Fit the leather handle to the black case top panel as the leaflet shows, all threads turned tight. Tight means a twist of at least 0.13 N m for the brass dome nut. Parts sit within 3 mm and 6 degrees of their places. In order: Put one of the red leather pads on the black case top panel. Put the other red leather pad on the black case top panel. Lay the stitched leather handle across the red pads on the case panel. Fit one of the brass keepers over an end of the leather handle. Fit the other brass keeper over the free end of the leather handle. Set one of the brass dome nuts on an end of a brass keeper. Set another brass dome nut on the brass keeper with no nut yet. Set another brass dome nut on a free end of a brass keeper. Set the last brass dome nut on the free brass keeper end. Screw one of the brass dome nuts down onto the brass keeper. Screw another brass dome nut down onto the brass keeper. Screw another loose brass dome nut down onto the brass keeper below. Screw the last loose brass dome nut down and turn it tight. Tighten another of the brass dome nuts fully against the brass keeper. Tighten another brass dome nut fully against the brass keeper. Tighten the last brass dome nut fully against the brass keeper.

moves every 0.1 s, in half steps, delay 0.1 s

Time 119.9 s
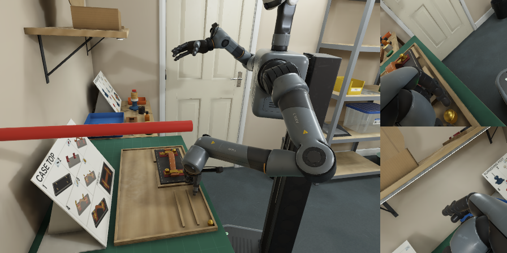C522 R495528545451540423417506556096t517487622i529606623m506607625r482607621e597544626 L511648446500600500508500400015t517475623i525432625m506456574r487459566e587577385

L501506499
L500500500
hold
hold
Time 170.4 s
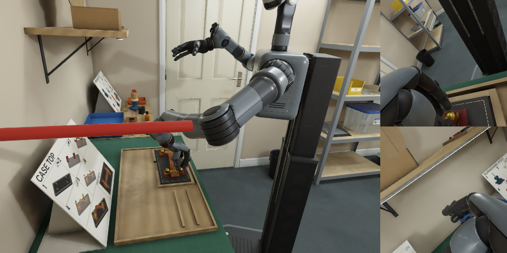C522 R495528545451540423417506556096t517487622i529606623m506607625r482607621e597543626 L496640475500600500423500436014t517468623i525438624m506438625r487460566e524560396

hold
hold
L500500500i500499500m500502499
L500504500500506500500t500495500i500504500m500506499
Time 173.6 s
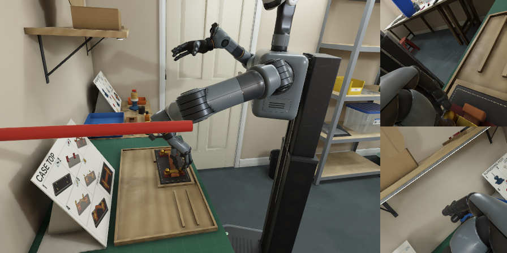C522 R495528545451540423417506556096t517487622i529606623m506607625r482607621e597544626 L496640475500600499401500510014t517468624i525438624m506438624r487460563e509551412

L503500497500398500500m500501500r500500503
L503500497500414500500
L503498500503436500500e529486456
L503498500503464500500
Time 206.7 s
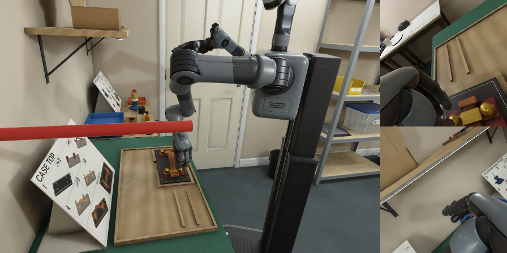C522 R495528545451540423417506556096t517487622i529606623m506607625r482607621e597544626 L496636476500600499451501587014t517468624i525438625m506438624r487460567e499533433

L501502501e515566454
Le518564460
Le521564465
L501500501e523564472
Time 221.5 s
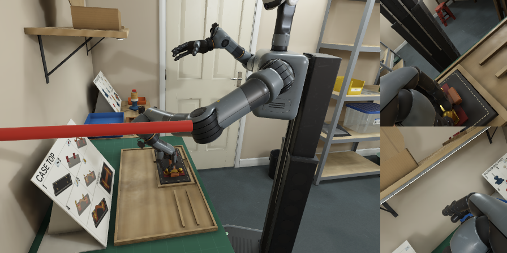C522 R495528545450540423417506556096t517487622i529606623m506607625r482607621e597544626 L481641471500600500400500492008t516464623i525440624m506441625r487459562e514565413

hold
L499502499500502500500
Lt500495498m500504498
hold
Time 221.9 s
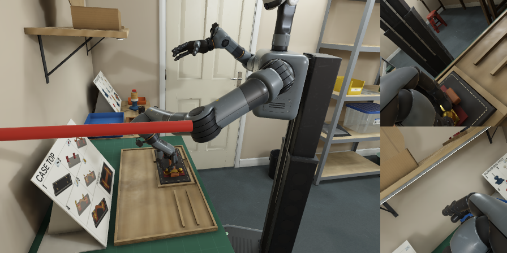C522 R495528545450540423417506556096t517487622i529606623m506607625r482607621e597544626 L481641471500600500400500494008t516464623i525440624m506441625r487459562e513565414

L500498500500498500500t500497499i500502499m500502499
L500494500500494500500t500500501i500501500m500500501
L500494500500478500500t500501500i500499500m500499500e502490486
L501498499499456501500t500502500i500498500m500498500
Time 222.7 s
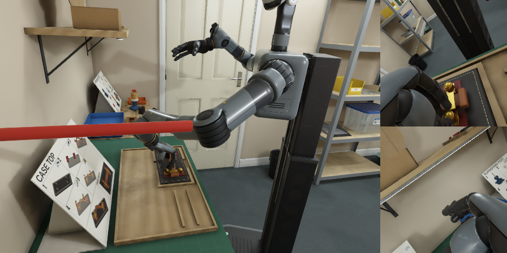C522 R495528545451540423417506556096t517487622i529606623m506607625r482607621e597544626 L481640471500600499429499429012t516466623i525438624m506439625r487459562e523564400

L504500498501392501500i500500501e564478428
L504502498500394503500t501501500r500500503
L501502499500398503500
L503500500501408501500e558494461
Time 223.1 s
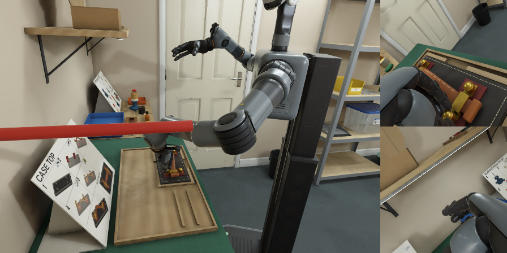C522 R495528545451540423417506556096t517487622i529606623m506607625r482607621e597544626 L481640470500600498502498400014t517468624i525438625m506438625r487460566e536559387

L504500501501414501500e568532476
L504502504500414503500i500501499
L503500506500418503500
L500498503500426503500
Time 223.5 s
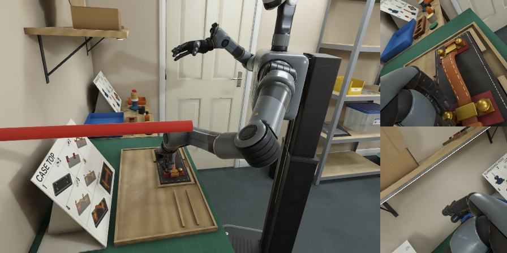C522 R495528545451540423417506556096t517487622i529606623m506607625r482607621e597544626 L482640471501600499561499421014t517468624i525439624m506438625r487460567e550569384

L500500500500442503500
L500500500500468503500
hold
hold
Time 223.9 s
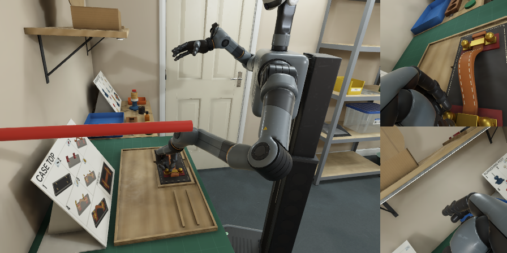C522 R495528545451540423417506556096t517487622i529606623m506607625r482607621e597544626 L482639471500600500581500441014t517468624i525439624m506438625r487460567e558578387

hold
L500506500499506501500t500496500i500502501m500504500
L500508500499514501500t500495500i500503501m500506500
L499506499500532500500t500495500i500504500m500503500
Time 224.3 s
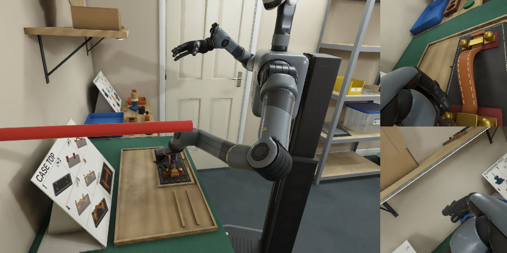C522 R495528545450540423417506556096t517487622i529606623m506607625r482607621e597544626 L482640471499600500577500437010t517466624i525440625m506441625r487460567e557577387

L500506497500552497500t500497499i500502499m500502499
L500506497500568497500t500493497i500503498m500503498r500500498e434428486
L498506496500580497500r500500497
L497504494500584497500i500503499e428444510
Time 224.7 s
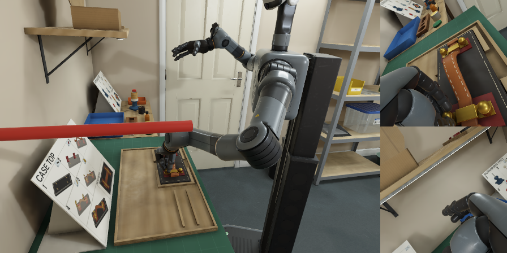C522 R495528545450540423417506556096t517487622i529606623m506607625r482607621e597544626 L482641471500600499538499408008t517466623i525440624m506441624r487460565e543562384

L497504494500584497500r500500498
L497502497501592499500
L497502497501604499500
L497502500500610497500
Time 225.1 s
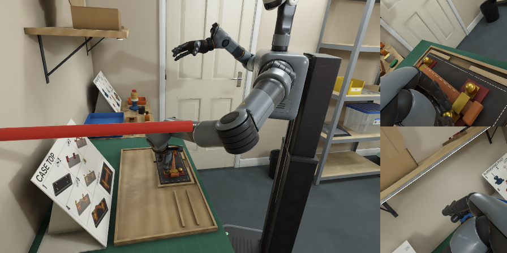C522 R495528545450540423417506556096t517487622i529606623m506607625r482607621e597544626 L481641471499600500470499405008t518464623i525439625m506441625r487460563e530561391

L497502500500610497500
L497502500500610497500t499496499r500499499
L497502503500610497500
L497500503499596499500e453498568
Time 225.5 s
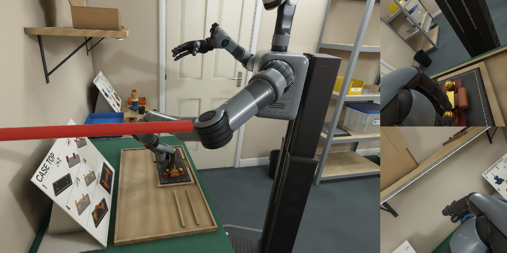C522 R495528545450540423417506556096t517487622i529606623m506607625r482607621e597544626 L481641471500600500409500458008t517465623i525440625m506441625r487459562e518565407

L499500501499576499500
L499502501499546499500
hold
L499502499499504501500
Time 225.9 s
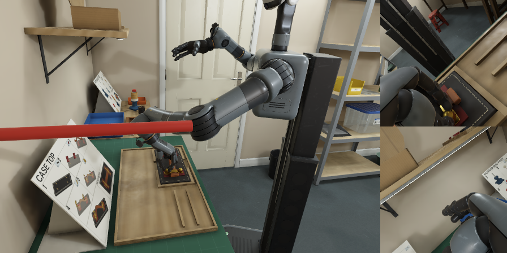C522 R495528545450540423417506556096t517487622i529606623m506607625r482607621e597544626 L481641471501600500400501493007t517464623i525440625m506441624r487459562e513564414

hold
hold
L499498499500498500500t500498500i500502500m500501500
L500492500500492500500t500501500i500499500m500499500
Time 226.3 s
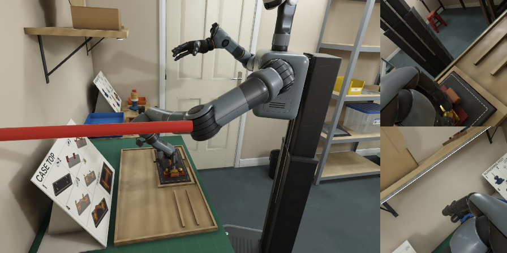C522 R495528545450540423417506556096t517487622i529606623m506607625r482607621e597544626 L481640471500600500400500493007t517464623i525440625m506441625r487459562e513564414

L501494499500474500500
L501500499500452500500t500502500i500498500m500499500
L501502499500426500500t500502500i500499500m500498500r500500502
L503500497500402503500t500502500m500498500r500501503e544494432
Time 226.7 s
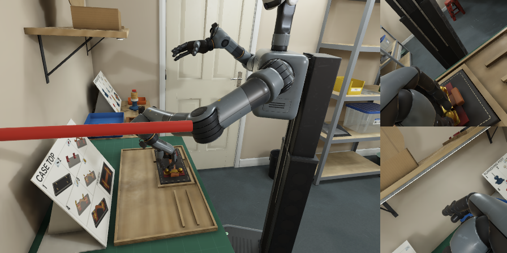C522 R495528545451540423417506556096t517487622i529606623m506607625r482607621e597544626 L481640471500600499409500459010t517466623i525438625m506440625r487459562e517564408

L503500497500392503500t500502501r500501503
L503500497501388501500r500501502
L503500497501392501500r500500502
L503500500501396501500e559470440
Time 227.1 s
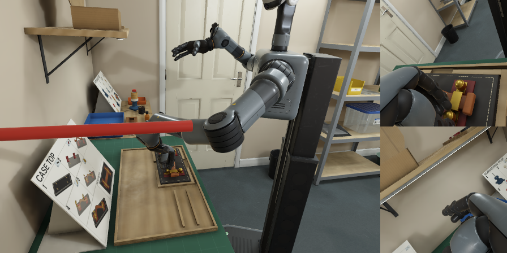C522 R495528545451540423417506556096t517487622i529606623m506607625r482607621e597544626 L481640470500600498468499405013t517468624i525438625m506438625r487460566e530561391

L503502500501402501500
L504502501501410501500e558500464
L503500503500414503500e571538476
L502500504500414503500
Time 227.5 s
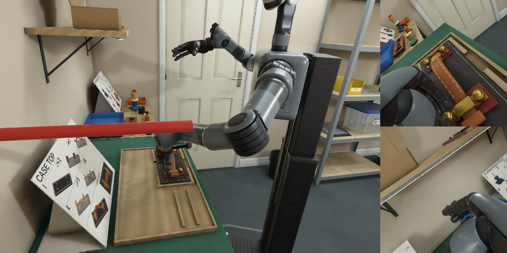C522 R495528545451540423417506556096t517487622i529606623m506607625r482607621e597544626 L482640470501600499537498407013t517468624i525438625m506438625r487459567e543561384

L502500504500420503500
L502498504500428503500e573582518
L501498501500446503500
L500500500500474503500
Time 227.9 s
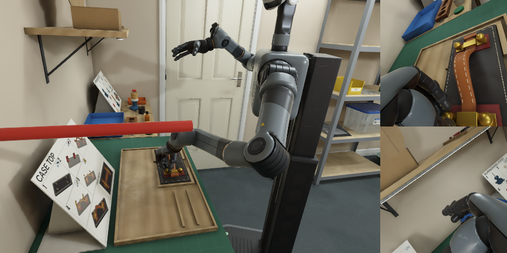C522 R495528545451540423417506556096t517487622i529606623m506607625r482607621e597544626 L482640471501600500579499438013t517468624i525438625m506438625r487459567e557576386

hold
L499500499499500501500t500501500
hold
L501502501500502500500t500494500i500505500m500505500
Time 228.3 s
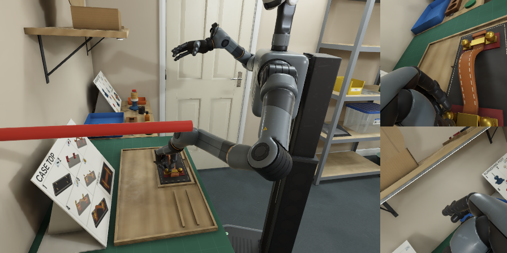C522 R495528545451540423417506556096t517487622i529606623m506607625r482607621e597544626 L482640470500600500580500440014t517468624i525438625m506438625r487459567e558578387

L501506501500506500500t500494500
L500506500500520500500t500494500i500505500m500505500
L500508497499540499500t501497499i500501499m500502499
L500508497500558497500t501492497i500503499m500503498r500500498
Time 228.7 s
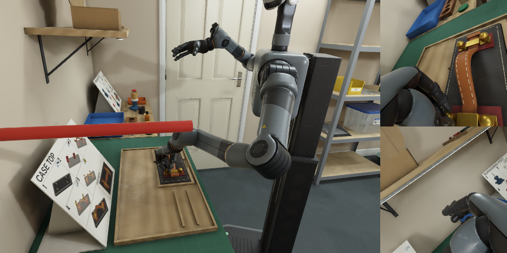C522 R495528545450540423417506556096t517487622i529606623m506607625r482607621e597544626 L482640471500600500569500428007t517465625i524442625m506441625r487459567e553573385

L501506496500572497500r500500497
L498506496501578499500
L497506494500580497500i500503499m500504498r500500497
L497506494499582499500
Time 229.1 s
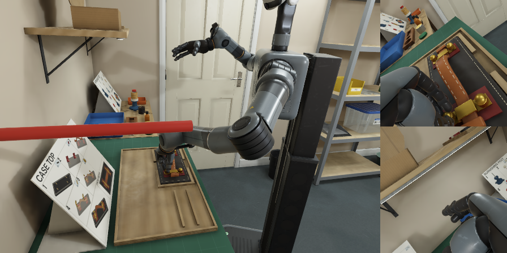C522 R495528545450540423417506556096t517487622i529606623m506607625r482607621e597544626 L482640471500600499520499402007t518464623i525441625m506441625r487459563e538558385

L497506497500592497500
L496504499500604497500
L497504500501610499500
L497504500501610499500
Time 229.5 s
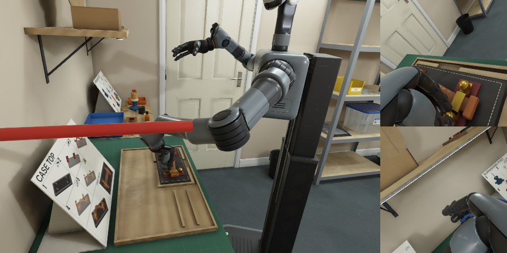C522 R495528545450540423417506556096t517487622i529606623m506607625r482607621e597544626 L481640471499600500448499415007t518464623i525441625m506441624r487459562e526561395

L496502502500612497500t499493498i500504499r500499499
L497502503499610499500
L497502503499592499500
L499502501499570499500t499494499
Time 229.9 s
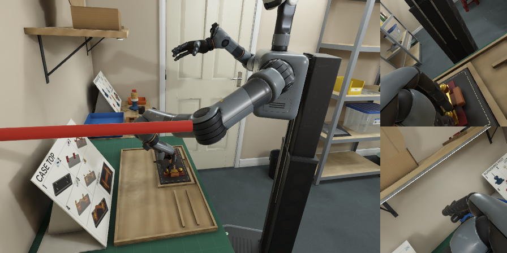C522 R495528545450540423417506556096t517487622i529606623m506607625r482607621e597544626 L481640471500600500403500476007t517464623i525441625m506441624r487459561e515564410

L499502501499540499500
L499502501500514500500
hold
hold
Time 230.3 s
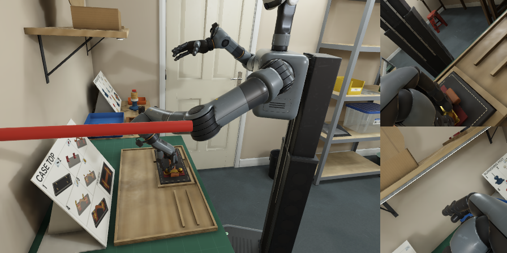C522 R495528545450540423417506556096t517487622i529606623m506607625r482607621e597544626 L481640471500600500400500494007t517464624i525441625m506440625r487458561e513564414

L500498500500496500500t499497499i500502499m500503499
L500494500500490500500t500499500i500501500m500501500
L500496500500468500500t500501500i500499500m500499500
L500500500499444501500t501502500i500497500m500498500e517494467
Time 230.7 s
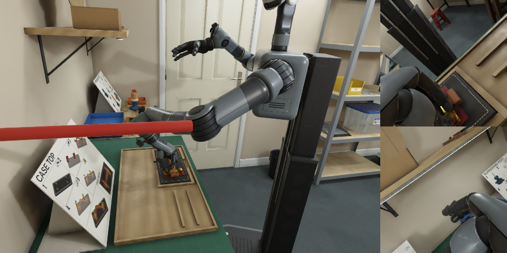C522 R495528545451540423417506556096t517487622i529606623m506607625r482607621e597544626 L481640471500600500402500482006t517463624i525441625m506440625r487458561e514564411

L503502500499418501500t500503500i500497500m500497500
L503502497500400500500t500504500i500496500m500497500
L503500497501392501500m500499500
L503500497501388501500t500503500i500499500m500501500r500500501e564478423
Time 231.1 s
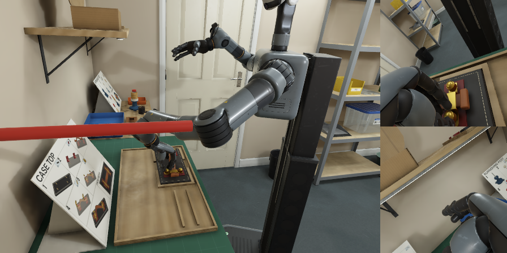C522 R495528545451540423417506556096t517487622i529606623m506607625r482607621e597544626 L481640471500600499438499422014t517467624i525437625m506437625r487458561e524562398

L503500497501392501500t500501500i500501500m500501500r500501503
L503502497500394503500r500501504
L503500500500404503500r500501504
L504500504501414501500e561516469
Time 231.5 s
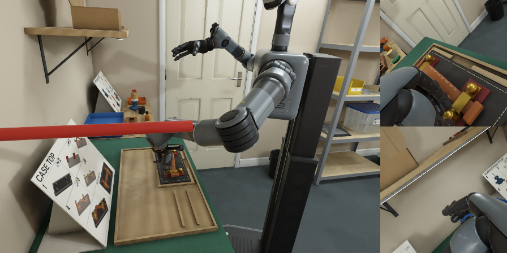C522 R495528545451540423417506556096t517487622i529606623m506607625r482607621e597544626 L482640470501600498512498401015t517469624i525437625m506438625r487460565e536557386

L504500504501418501500
L504500504500420503500e576568494
L502500504499426504500
L501500501499432504500
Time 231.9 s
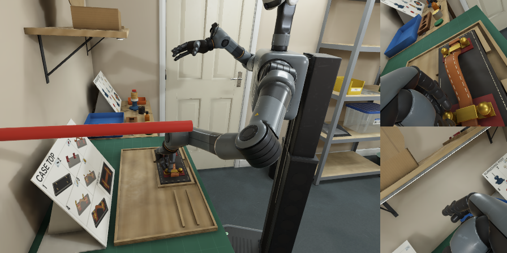C522 R495528545451540423417506556096t517487622i529606623m506607625r482607621e597544626 L482640471501600499565499424014t517469624i525438625m506438625r487460566e551570384

L500498500500452503500
L499500499500478503500
hold
hold
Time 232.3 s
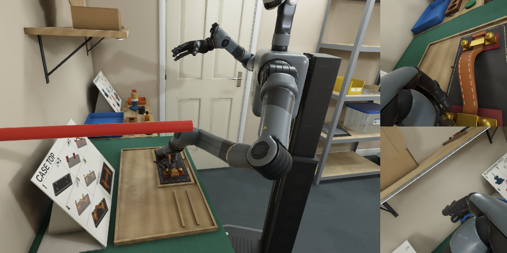C522 R495528545451540423417506556096t517487622i529606623m506607625r482607621e597544626 L482640471500600500580500441014t517469624i525438625m506438625r487460566e557577386

Lt500498500i500501500m500501500
L500504500500504500500t500494500i499505500m500505500
L500508500500514500500m500505500
L500506500500532500500t500494500m500506500
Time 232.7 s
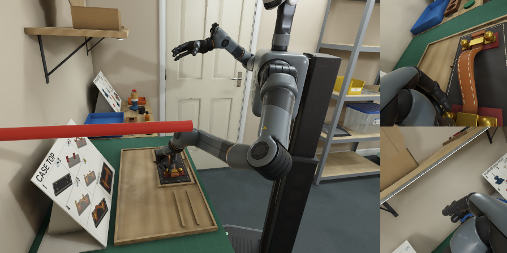C522 R495528545450540423417506556096t517487622i529606623m506607625r482607621e597544626 L482640471500600500577500437008t517465624i525441625m506441625r487460566e556576386

L501506499499552499500t500495498i500502499m500502499
L500506497500568497500t501489496i500505498m500504497r500500498
L500506494500576497500t502483494i499507497m500507496r500500497
L497506494499578499500m500508496
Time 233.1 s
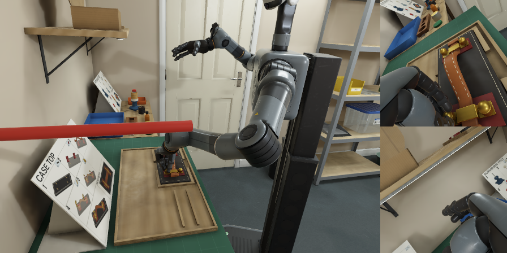C522 R495528545450540423417506556096t517487622i529606623m506607625r482607621e597544626 L482640471500600500540500408007t517464624i525442625m506441625r487460565e542561383

L497506494499580499500t501488496i500506498m500507497r500500497e441474522
L498506496500586497500r500500497
L497504497500600497500
L497504500500608497500r500500497
